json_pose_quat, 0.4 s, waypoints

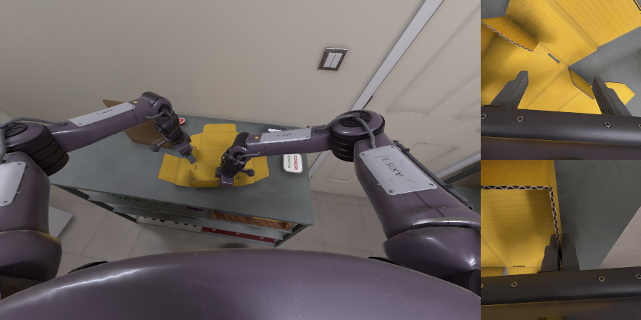R 462 83 52, 5 34 -94, -100 -1 -6, 3. L 576 239 114, 9 -5 -99, 79 61 4, 86. Base. Head -1 55. Camera 128 0 708, 57 -1 -82, -1 -100 0
{"right": {"position": [0.462, 0.083, 0.052], "rotation": [0.143, -0.704, 0.688, 0.104], "gripper": 0.003}, "left": {"position": [0.576, 0.239, 0.114], "rotation": [0.051, 0.443, 0.895, -0.003], "gripper": 0.086}, "base": [0.000, 0.000, 0.000], "head": [-0.015, 0.958]}

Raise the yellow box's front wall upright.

{"right": {"position": [0.462, 0.084, 0.048], "rotation": [0.141, -0.704, 0.688, 0.105], "gripper": 0.000}, "left": {"position": [0.611, 0.242, 0.107], "rotation": [0.073, 0.566, 0.821, -0.005]}, "head": [-0.013, 0.959]}
